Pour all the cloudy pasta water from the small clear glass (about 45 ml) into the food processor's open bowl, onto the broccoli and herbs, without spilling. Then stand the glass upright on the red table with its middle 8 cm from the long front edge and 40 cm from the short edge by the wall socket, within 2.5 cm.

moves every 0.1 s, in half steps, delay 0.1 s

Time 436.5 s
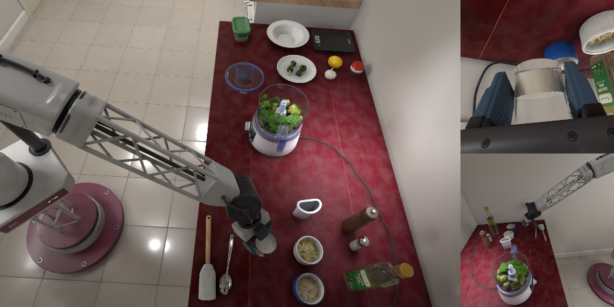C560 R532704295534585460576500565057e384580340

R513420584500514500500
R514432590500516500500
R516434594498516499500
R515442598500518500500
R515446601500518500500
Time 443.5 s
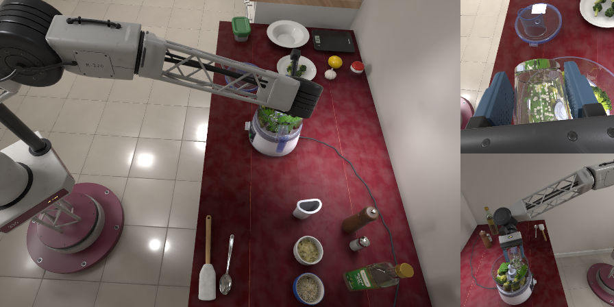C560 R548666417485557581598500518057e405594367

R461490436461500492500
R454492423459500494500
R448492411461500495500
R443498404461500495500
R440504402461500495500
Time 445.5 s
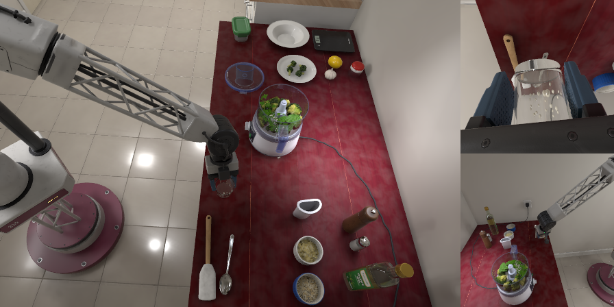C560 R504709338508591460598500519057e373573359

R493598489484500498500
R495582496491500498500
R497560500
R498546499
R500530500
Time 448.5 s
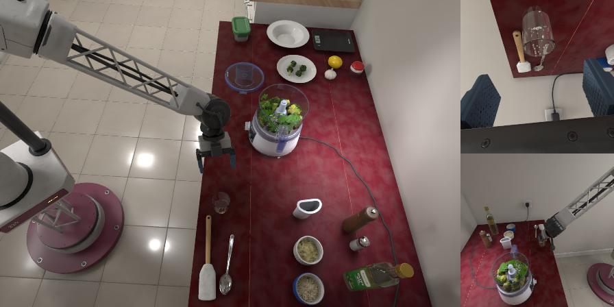C560 R499700352511585448598499519094e365569367

hold
hold
hold
hold
hold
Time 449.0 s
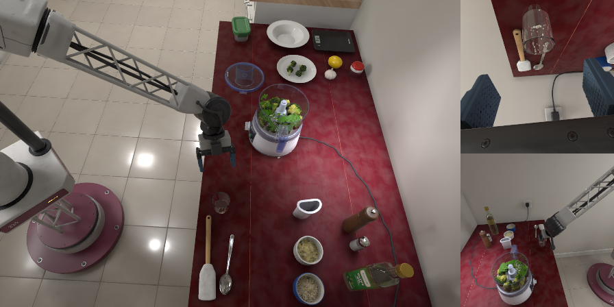C560 R499699352511585448598499519094e365569367

hold
hold
hold
hold
hold
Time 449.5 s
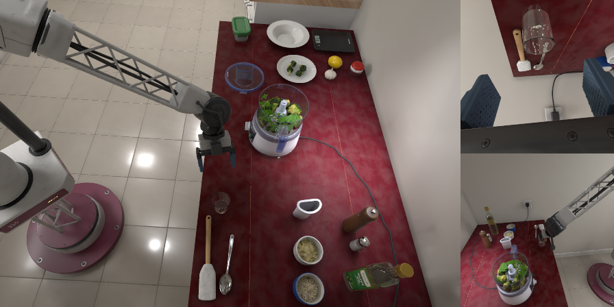C560 R499699352511585448598499519094e365569367

hold
hold
hold
hold
hold
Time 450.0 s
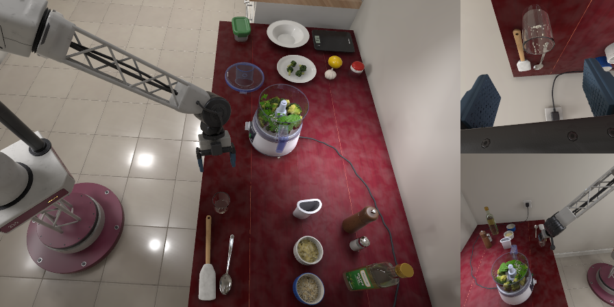C560 R499699352511585448598499519094e365569367

done
